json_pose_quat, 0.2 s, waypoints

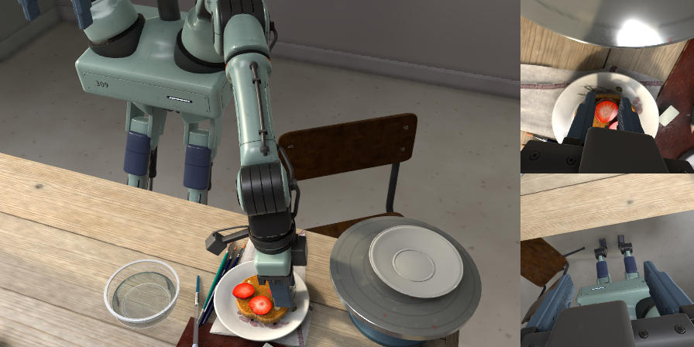R 297 9 360, 0 0 -100, 0 -100 0, 94. L 488 477 40, -3 16 -99, 98 18 0, 32. Camera 985 597 746, -71 -23 -66, -31 95 0
{"right": {"position": [0.297, 0.009, 0.360], "rotation": [0.000, 1.000, 0.000, 0.000], "gripper": 0.094}, "left": {"position": [0.488, 0.477, 0.040], "rotation": [0.061, -0.638, -0.766, -0.053], "gripper": 0.032}}

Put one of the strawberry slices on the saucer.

{"right": {"position": [0.297, 0.009, 0.361]}, "left": {"position": [0.487, 0.480, 0.062], "rotation": [0.059, -0.643, -0.762, -0.055], "gripper": 0.031}}
